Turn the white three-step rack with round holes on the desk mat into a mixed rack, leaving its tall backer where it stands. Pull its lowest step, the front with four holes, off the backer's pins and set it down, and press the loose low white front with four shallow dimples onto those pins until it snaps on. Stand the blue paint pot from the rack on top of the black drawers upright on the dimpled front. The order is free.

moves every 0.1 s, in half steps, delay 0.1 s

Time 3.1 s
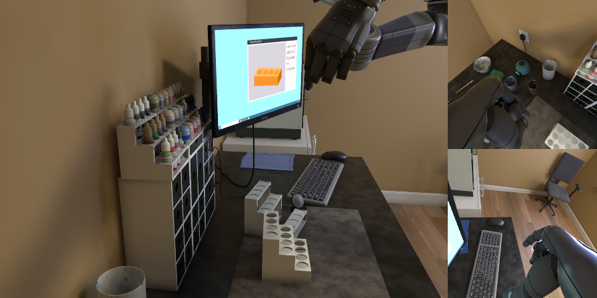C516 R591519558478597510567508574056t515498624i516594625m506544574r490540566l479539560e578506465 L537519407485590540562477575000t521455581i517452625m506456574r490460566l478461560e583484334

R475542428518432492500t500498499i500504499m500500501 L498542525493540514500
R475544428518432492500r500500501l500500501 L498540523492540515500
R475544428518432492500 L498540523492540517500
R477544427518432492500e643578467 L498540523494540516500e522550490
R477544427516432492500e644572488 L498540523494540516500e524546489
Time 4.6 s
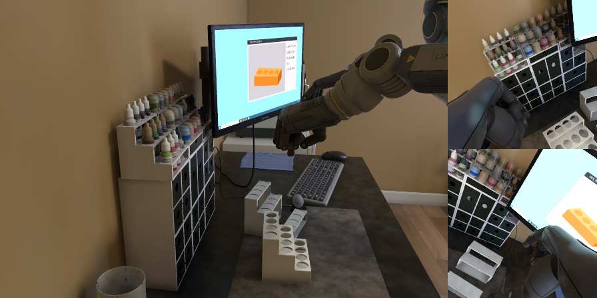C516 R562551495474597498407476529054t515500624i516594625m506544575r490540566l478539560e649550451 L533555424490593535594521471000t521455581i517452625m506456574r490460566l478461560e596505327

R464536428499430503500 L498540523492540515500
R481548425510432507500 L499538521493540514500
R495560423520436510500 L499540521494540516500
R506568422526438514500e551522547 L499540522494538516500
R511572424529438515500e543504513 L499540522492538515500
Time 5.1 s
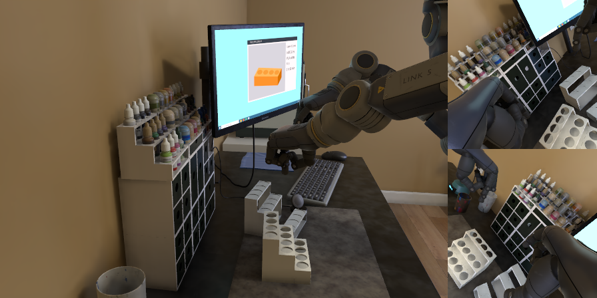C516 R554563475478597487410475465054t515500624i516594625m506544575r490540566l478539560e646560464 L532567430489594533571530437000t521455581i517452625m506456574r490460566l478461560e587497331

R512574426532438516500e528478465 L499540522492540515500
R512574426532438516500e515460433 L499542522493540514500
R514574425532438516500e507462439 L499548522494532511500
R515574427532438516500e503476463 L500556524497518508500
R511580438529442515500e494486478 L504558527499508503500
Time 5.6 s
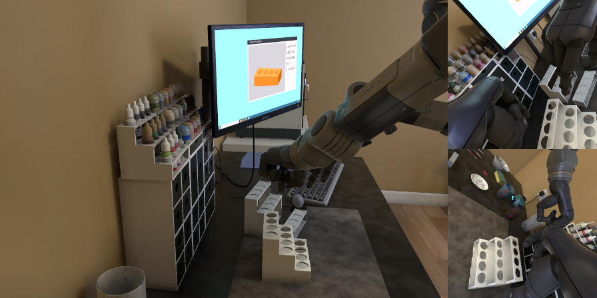C516 R556584454468595500450483415054t515500624i516594625m506544575r490540566l478539560e654554456 L531579436488595530540532414000t521455581i517452625m506456574r490460566l478461560e572490343

R501586449524450513500e483490483 L506558526
R488592466517466508500e476502500 L504552522
R477592484508486503500e469512514 L502544519
R477582498e470514516 L503536516
R482562504e474512514 L504528514
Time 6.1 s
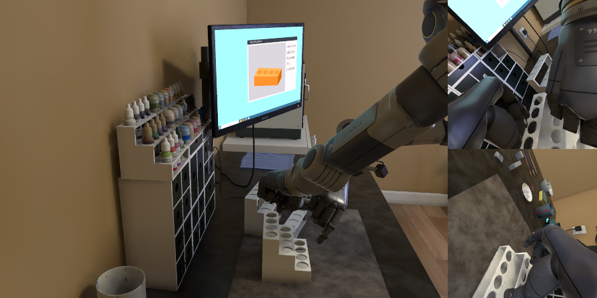C516 R554609441459591504487499401054t515500624i516594625m506544575r490540566l478539560e649553455 L531594442488595530536533413000t521455581i517452625m506456574r490460566l478461560e569506348

R489538505499500503500e483508510 L504516509
L504506505
R501500502
hold
hold
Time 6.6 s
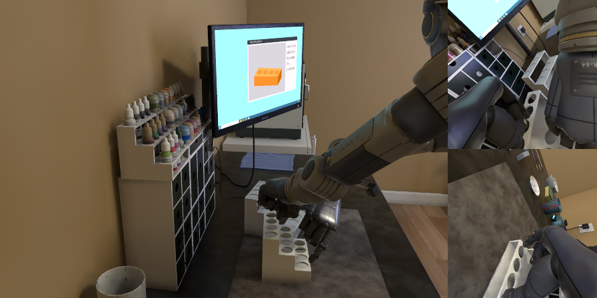C516 R551618442458591504487499401054t515500624i516594625m506544575r490540566l478539560e646555457 L532599444488595530537533413000t521455581i517452625m506456574r490460566l478461560e569511350

hold
hold
R503498503 L503496503
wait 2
R501498502
hold
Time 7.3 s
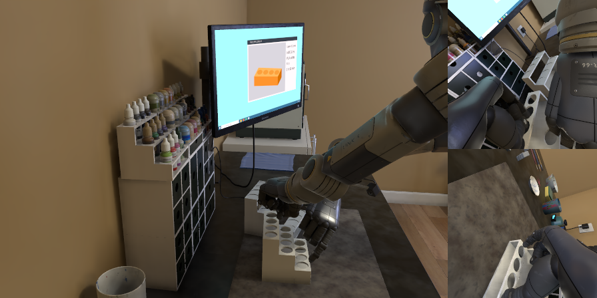C516 R551618442458591504487498401054t515500624i516594625m506544575r490540566l478539560e646555457 L532599444488595530537533413000t521455581i517452625m506456574r490460566l478461560e569511350

R501500502 L501500502
R495504504 L498508505
R487510510500498500500 L497518508500498500500
R485518511 L499522507
R488520508 L502522504
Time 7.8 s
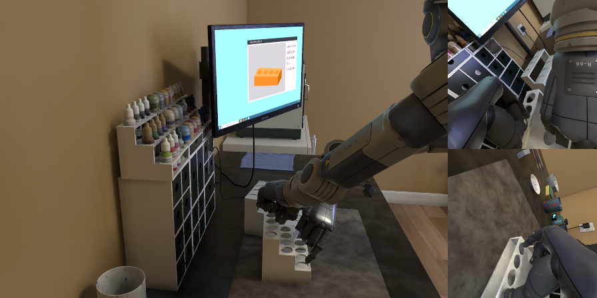C516 R549620443458591504488499401054t515500624i516594625m506544575r490540566l478539560e644555457 L531601445488595530537533413000t521455581i517452625m506456574r490460566l478461560e569512351

R493518503 L503520503
R496514502 L504524500
R497508503
L504524500496500500500
hold
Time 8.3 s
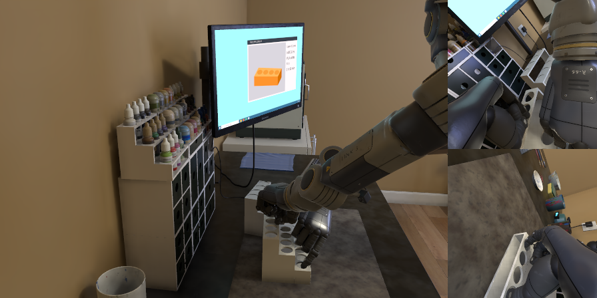C516 R547623443458591504488499401054t515500624i516594625m506544575r490540566l478539560e640556459 L531603445487594532537534414000t521456581i517452625m506456574r490460566l478461560e569515351

hold
Rt500506500i500494500
Rt500507500i500493500
Rt500507500i500493500
hold
Rt500510500i500490500m500500498r500500498l501500499
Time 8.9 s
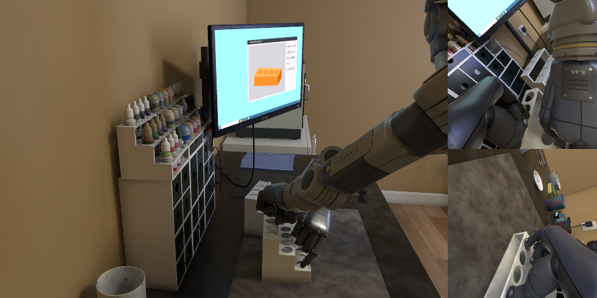C516 R547624444458591504488499401045t515506624i515588625m506544575r490540566l478539560e640556459 L531603445487594532537534414000t521456581i517452624m506456574r490460566l478461560e570515351

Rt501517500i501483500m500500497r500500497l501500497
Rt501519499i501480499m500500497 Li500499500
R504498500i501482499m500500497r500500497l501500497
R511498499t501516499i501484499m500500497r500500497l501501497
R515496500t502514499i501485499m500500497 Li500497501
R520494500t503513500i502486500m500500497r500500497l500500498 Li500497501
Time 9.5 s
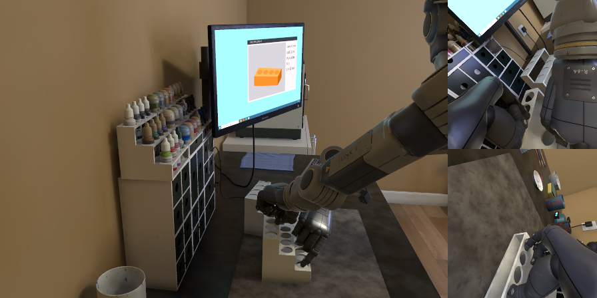C516 R547623444457590504488499401042t513508624i514586625m506544570r490540561l479540555e641556459 L531603445487594532537534414000t521456581i517454624m506456574r490460566l478461560e570515351

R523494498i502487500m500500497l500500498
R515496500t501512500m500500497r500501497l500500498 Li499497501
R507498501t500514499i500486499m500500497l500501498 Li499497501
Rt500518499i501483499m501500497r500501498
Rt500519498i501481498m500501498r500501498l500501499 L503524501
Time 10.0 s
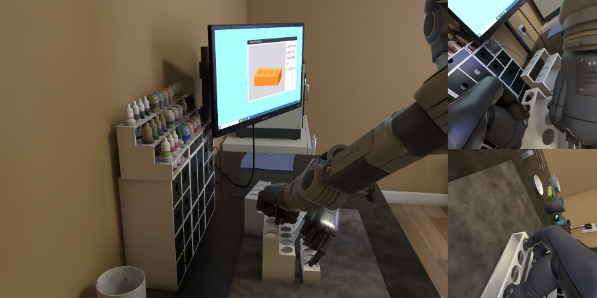C516 R551622443458591504488498401042t515508624i515585625m506544565r490541558l479540552e645557459 L531603445487594532537534414000t521456581i517452625m506456574r490460566l478461560e570516351

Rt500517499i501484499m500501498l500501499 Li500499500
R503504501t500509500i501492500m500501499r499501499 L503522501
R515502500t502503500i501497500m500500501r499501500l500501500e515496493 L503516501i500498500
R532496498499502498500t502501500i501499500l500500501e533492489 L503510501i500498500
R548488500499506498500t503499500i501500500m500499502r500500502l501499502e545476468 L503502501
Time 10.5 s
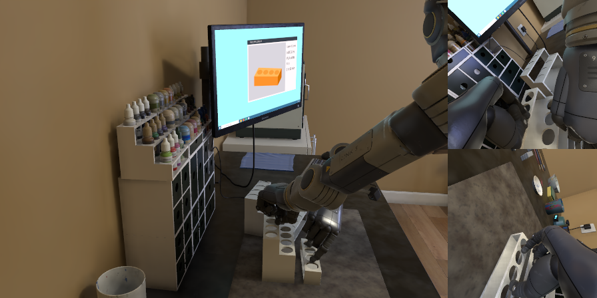C516 R553621443457590504487498401033t512514624i514580625m506545563r490542556l478542551e647556459 L531603445487594531537534413000t521456581i517453624m506456574r490460566l478461560e570515351

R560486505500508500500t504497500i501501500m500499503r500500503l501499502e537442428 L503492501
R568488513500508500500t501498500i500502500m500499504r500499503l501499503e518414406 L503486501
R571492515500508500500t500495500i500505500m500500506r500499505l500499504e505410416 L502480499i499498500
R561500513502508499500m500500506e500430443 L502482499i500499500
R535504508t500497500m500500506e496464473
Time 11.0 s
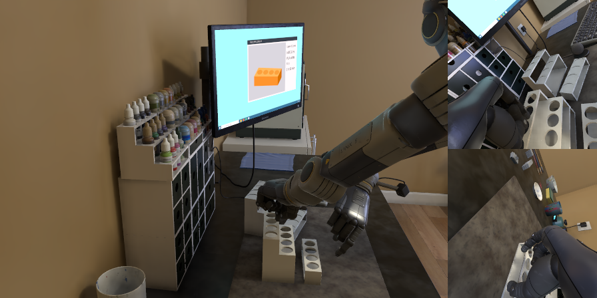C516 R570618445458590506480498402038t515511624i515583625m506544570r490541562l478540556e655540441 L531600445487595530537533413000t521456581i517453624m506456574r490460566l478461560e569513350

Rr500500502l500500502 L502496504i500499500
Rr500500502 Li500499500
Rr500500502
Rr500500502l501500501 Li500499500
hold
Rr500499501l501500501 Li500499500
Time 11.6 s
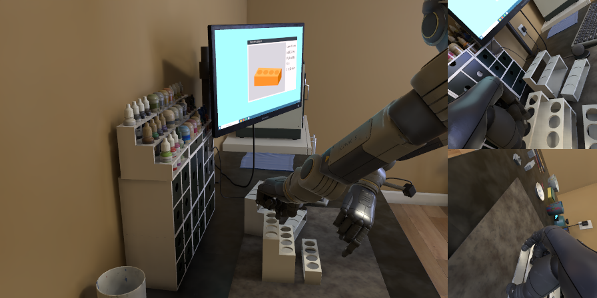C516 R572619446458591508479499402040t515508624i515585625m506543574r490541565l478540559e655536438 L531599445487595530537533413000t521456581i518455624m506456574r490460566l478461560e569512350

Rl500499501
hold
Li499500500
hold
Li500498501
Rt500499500i500501500 Li500498501
R486496498499498498500t500491500i500509500e475496494 Li500498501
R463490495498496496500e447498491
R443490491498494492500e433504498
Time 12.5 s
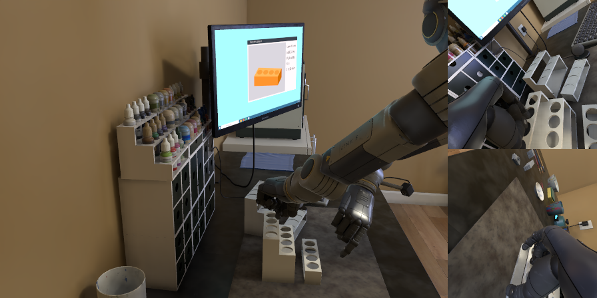C516 R570618445459591507480499402048t515504624i515590625m506543574r490540566l478539560e653535437 L531599445487595530537533413000t521456581i518453624m506456574r490460566l478461560e569512350

R436494490498492490500e428510507
R444500493498492492500e434510511
R458504495497494495500
R477502498
hold
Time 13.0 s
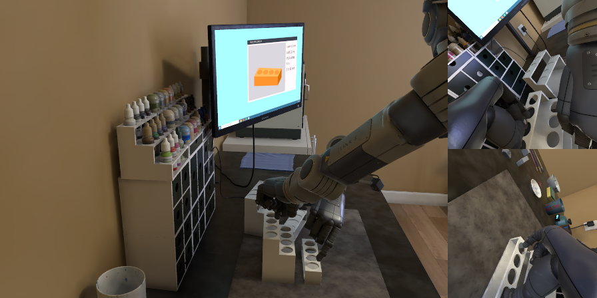C516 R555618443466594503486498401054t515500624i515593625m506543574r490540566l478539560e636537439 L531599445487595530537532413000t521456581i518452625m506456574r490460566l478461560e569512350

hold
L503498501
hold
Re512518512
Re532544531
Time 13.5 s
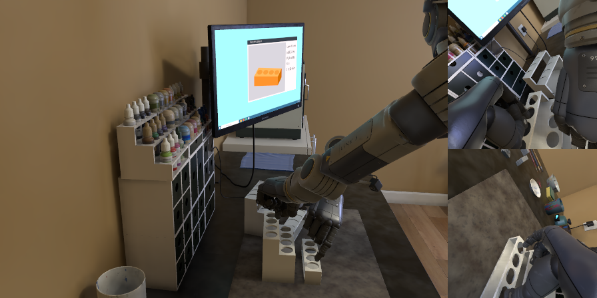C516 R555618443465594503486498401054t515500624i515593625m506543574r490540566l478539560e635538439 L531599445487595530537533413000t521456581i518452625m506456574r490460566l478461560e569512350

Re539558546
R503500501500500500500e537558556
Re531554563
Re527552567
Re521548570
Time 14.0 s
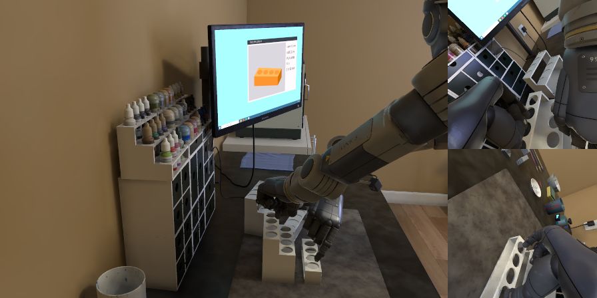C516 R555618443466594504485499401054t515500624i515594625m506543574r490540566l478539560e644551452 L531599445487595530537533413000t521456581i518452625m506456574r490460566l478461560e569512350

R503498501e514544573
R503498501e509538575
Re502534576
R503500501e497528574
Re494522567
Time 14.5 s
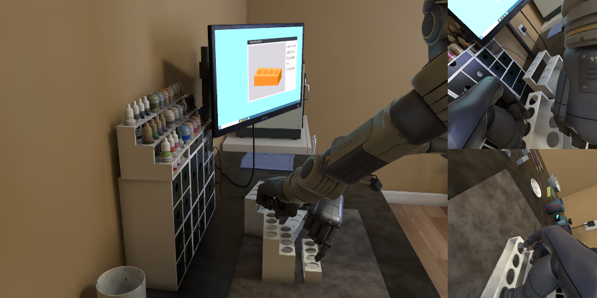C516 R555618443466594504485499401054t515500624i515594625m506543574r490540566l478539560e648563472 L531599445487595530537533413000t521456581i518452625m506456574r490460566l478461560e569512350

Re492514554
R504500500
hold
R503498501
hold
hold
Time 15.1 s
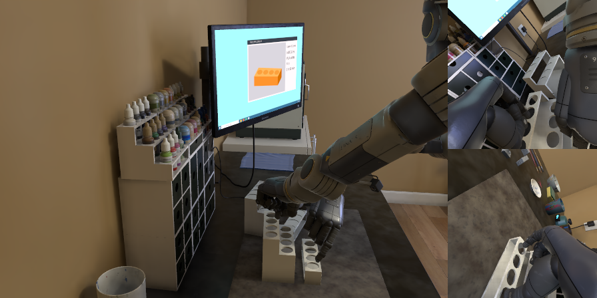C516 R555618442465594503485498401054t515500624i515594625m506543574r490540566l478539560e648566484 L531599445487595530537533413000t521456581i518452625m506456574r490460566l478461560e569512350

R498508501500498500500
R494516501
R494520501
R494518501
R496516502500500500500
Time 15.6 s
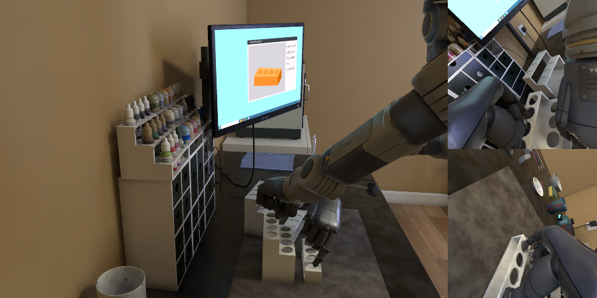C516 R553622442466594503486498401054t515500624i515594625m506543574r490540566l478539560e646566481 L531599445487595530537533413000t521456581i518452625m506456574r490460566l478461560e569512350

R497514503
hold
hold
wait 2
R503500501t500505500i500495500
Rt500506500i500489500
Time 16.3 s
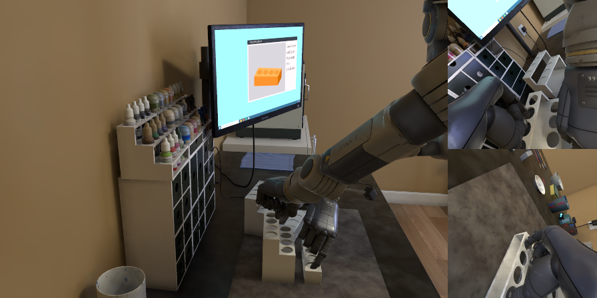C516 R552624443466594503486498401054t515500624i515594625m506543574r490540566l478539560e645565480 L531599445487595530537533413000t521456581i518452625m506456574r490460566l478461560e569512350

Rt500506500i500494500
Rt500506500i500495500
Rt500503500i500497500
Rt500509500i500490500m500500498r500501498l501501499
Rt501515500i501483499m500500497r500500497l501500497
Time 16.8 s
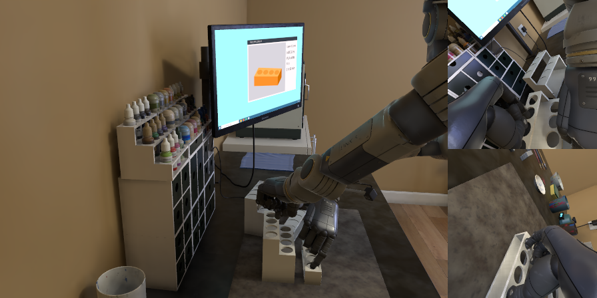C516 R552624443466594503486498401044t515506624i515586625m506543574r490540566l478539560e645565480 L531599445487595530537533413000t521456581i518452625m506456574r490460566l478461560e569512350

Rt501518499i501482498m500500497r500500497l501501497
Rt501520499i502481498m500500497r500500497
Rm500500497r500500497l501500498
Rm500500497r500500497l500500498
Rt501519499m500500497r500500497l500500498
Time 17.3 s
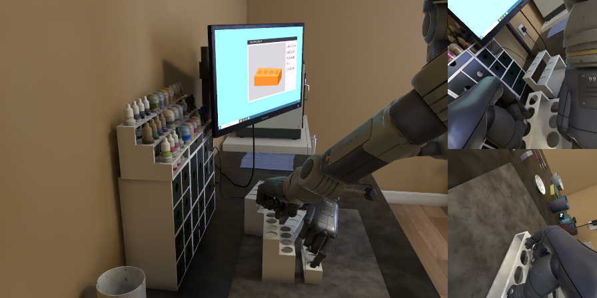C516 R552624443466594503486498401041t515507624i516582625m506544569r490540562l479539556e645565480 L531599445487595530537533413000t521456581i518452625m506456574r490460566l478461560e569512350

hold
R504496500i500483498m500500497r500501497l500501498
R515490500500502500500
R529484502500504500500i501483498m500500497r500501498l500501498e519512555
R545484506500506500500e518514606
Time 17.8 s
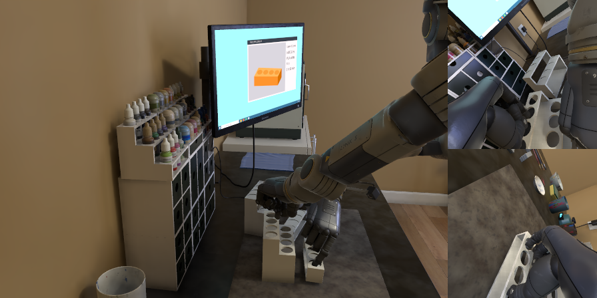C516 R554623442466594504485499401041t515507624i515582625m506544565r490541558l478541553e646566481 L531599445487595530537533413000t521456581i518452625m506456574r490460566l478461560e569512350

R554484508500508500500m500501498r500501499l500501498e508508642
R565490512500508500500e499494644
R568498514499508498500e502484618
R562508515499508498500r499501499e511482576
R550512508499506498500e516486543
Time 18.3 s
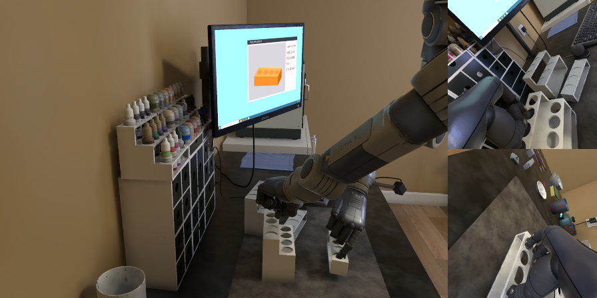C516 R570621445466594506478499402041t515507624i515582625m506545563r490542557l478542551e649566516 L531599445487595530537532413000t521456581i518452625m506456574r490460566l478461560e569512350

R530518504500504500500e512494516
R512520501500502500500e508500498
R503512501
hold
hold
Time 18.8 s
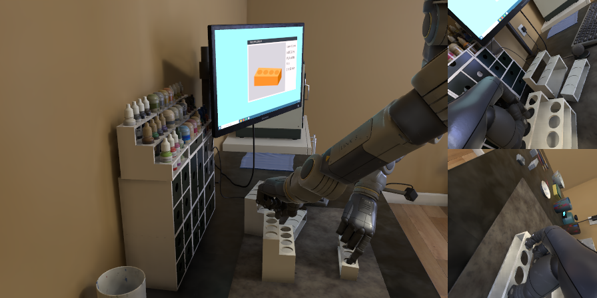C516 R575624446466594507476499403041t514507624i515582625m506545563r490542556l478542551e651564521 L531599445487595530537532413000t521456581i518452625m506456574r490460566l478461560e569512350

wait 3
R502502499
hold
Rt503518499i501484499r500501500
hold
hold
Rt502509500i501492500
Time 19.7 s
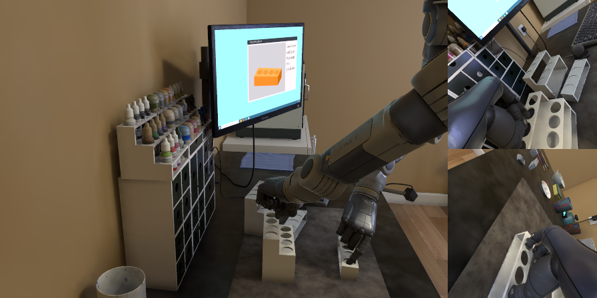C516 R575625446466594507476499403041t514507624i515582625m506545563r490543556l478542551e651564521 L531599445487595530537532413000t521456581i518452625m506456574r490460566l478461560e569512350

Rt499500500i500500499r500499500
Rt500499500i500501500
Rt500498500i500502500
Rt501497500i500503500
Rt501494500i500508500m500499503r500499502l500499501
Rt501494500m500500506l501498505
Rt501496500m500500506r500499506l500499504
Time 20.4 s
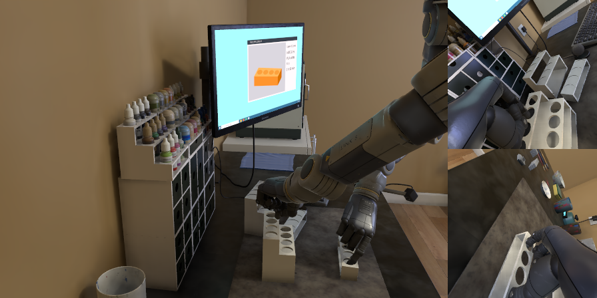C516 R575625446467594507476499403051t514501624i515590625m506544564r490541557l478541551e651564521 L531599445487595530537532413000t521456581i518452625m506456574r490460566l478461560e569512350

Rt501501500m500500506r500499504l501498504
Rm500500505l501499504
Rm500499504r500500502l501499504
Rm500500503r500500502l500501503
R505488502r500500502l500500502
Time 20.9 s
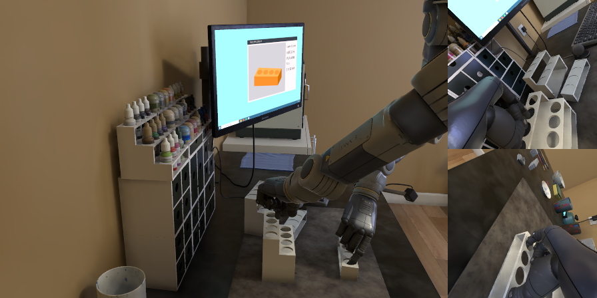C516 R575625446466594507476499403052t515501624i515592625m506543573r490540563l479539558e651564521 L531599445487595530537532413000t521456581i518452625m506456574r490460566l478461560e569512350

R512470501r500500502
R508458507495510498500r500500502
R498456519489530494500r500500502
R487460533483546492500
R477466541479554492500
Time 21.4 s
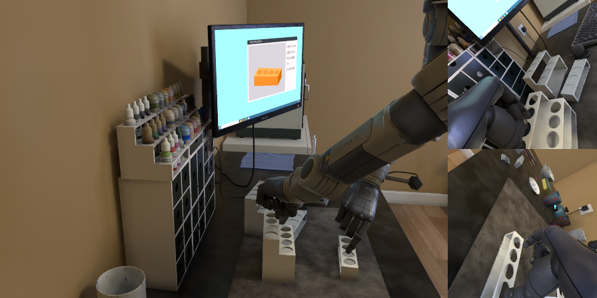C516 R575616449470595506461494408052t515501624i515592625m506544574r490540566l479539560e654563524 L531599445487595530537533413000t521456581i518452625m506456574r490460566l478461560e569512350

R475470545478556490500
R472472544478558490500
R473474546480558490500
R473478546480558490500
R473484546478558490500
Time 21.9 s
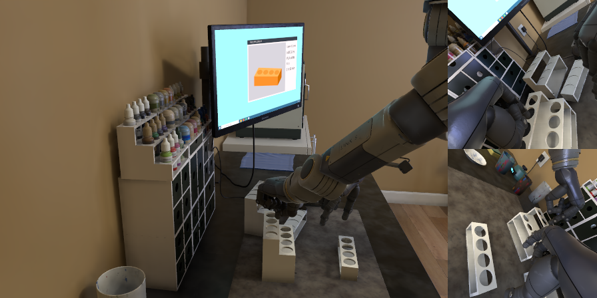C516 R568608461481598499418484445052t515501624i515592625m506544574r490540566l479539560e662562522 L531599445487595530537532413000t521456581i518452625m506456574r490460566l478461560e569512350

R472490548478558490500
R473496550478558490500
R473500550479556492500
R473506550478556490500e492508477
R471508551478558490500
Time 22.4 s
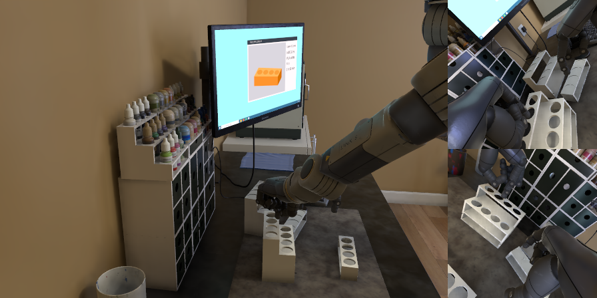C516 R560607474486598487401486499052t515501624i515592625m506544574r490540566l479539560e665563515 L531599445487595530537532413000t521456581i518452625m506456574r490460566l478461560e569512350

R474516548481556491500
R476524542482552491500
R484532532486536493500
R492538517495516498500
R501532506
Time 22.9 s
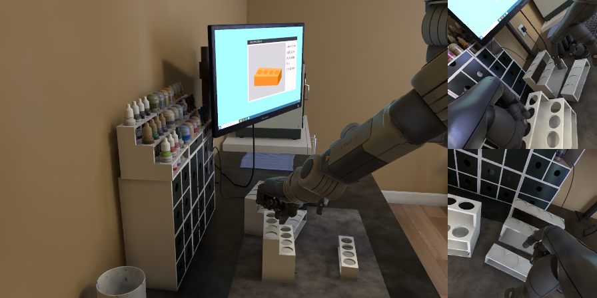C516 R553613485486596476410497543052t515501624i515592625m506544574r490540566l479539560e661565508 L531599445487595530537532413000t521456581i518452625m506456574r490460566l478461560e569512350

R503516501
R503504501500500500500
hold
hold
R495504504t500509500i500491500
R488512508t500513500i500487500
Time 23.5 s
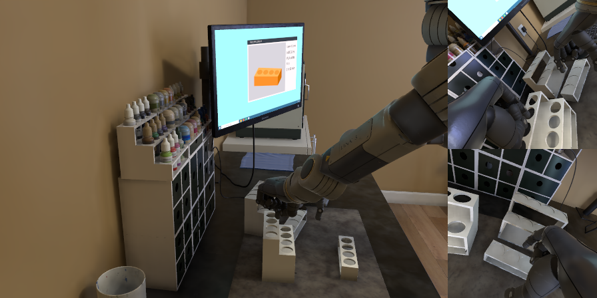C516 R553617485485596477410497544052t515501624i515592625m506544574r490540566l479539560e661565508 L531599445487595530537532413000t521456581i518452625m506456574r490460566l478461560e569512350

R485516509t500512500i500487500
R487516506t500504500i500496500
R495516504t501516498i501484498m500500498r500500498l500501498
R499514503t500499500i500499500m500499500r500499500l501500500
R501510502t501514498i501485498m500500499r500500499l501500499
